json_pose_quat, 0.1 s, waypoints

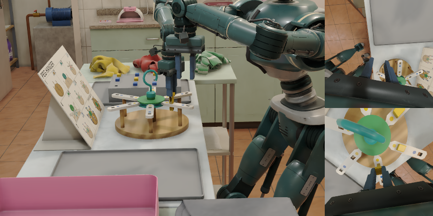R 412 -85 142, 1 0 -100, -76 -65 -1, 17. L 441 123 259, 0 0 -100, 80 -60 0, 30. Base. Camera 1038 1613 697, -31 -89 -32, -94 34 -3
{"right": {"position": [0.412, -0.085, 0.142], "rotation": [0.001, -0.907, 0.421, -0.006], "gripper": 0.017}, "left": {"position": [0.441, 0.123, 0.259], "rotation": [0.000, -0.896, -0.445, 0.000], "gripper": 0.030}, "base": [0.000, 0.000, 0.000]}

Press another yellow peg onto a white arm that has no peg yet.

{"right": {"position": [0.412, -0.085, 0.118], "rotation": [0.003, -0.907, 0.420, -0.003], "gripper": 0.000}, "left": {"rotation": [0.000, -0.896, -0.444, 0.000]}, "base": [0.000, 0.000, 0.001]}
